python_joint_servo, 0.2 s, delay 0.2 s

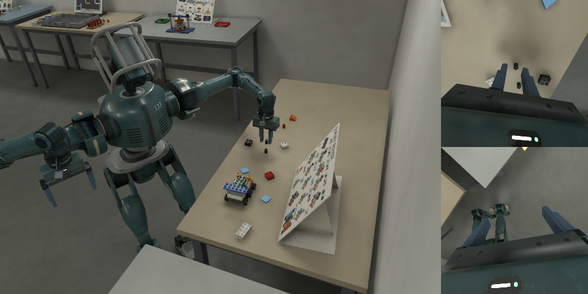R joints 140 69 -110 104 -66 112 -143, 369 -361 306, 0 0 -100, 0 -100 0, 110. L joints 102 102 -100 118 89 -92 -49, 303 472 91, 1 -1 -100, -91 -42 0, 30. Torso joints 304. Base. Camera 1295 -411 996, -69 44 -58, 58 81 -7
right.servo_j([2.441, 1.202, -1.912, 1.816, -1.150, 1.955, -2.498])
right.gripper.move(0.110)
left.servo_j([1.775, 1.776, -1.744, 2.051, 1.552, -1.603, -0.858])
left.gripper.move(0.030)
torso.move(0.304)
base.move(0.000, 0.000, 0.000)

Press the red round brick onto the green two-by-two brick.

right.servo_j([2.439, 1.204, -1.914, 1.820, -1.153, 1.952, -2.498])
left.servo_j([1.817, 1.950, -1.776, 1.878, 1.490, -1.618, -1.234])
torso.move(0.306)
